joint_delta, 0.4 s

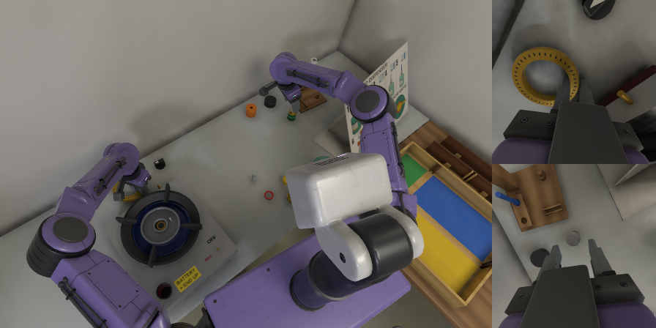R joints 113 32 37 60 -44 -89 137, 625 -417 102, -3 -34 -94, -100 6 1, 52. L joints 109 25 41 75 -39 -68 3, 590 211 20, -1 0 -100, -75 -66 0, 18. Torso joints 729. Base. Camera 48 157 950, 43 -29 -86, -49 -87 5

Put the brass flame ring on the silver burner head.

R502502499504499501501500 L545509500522525467512482 B500500500
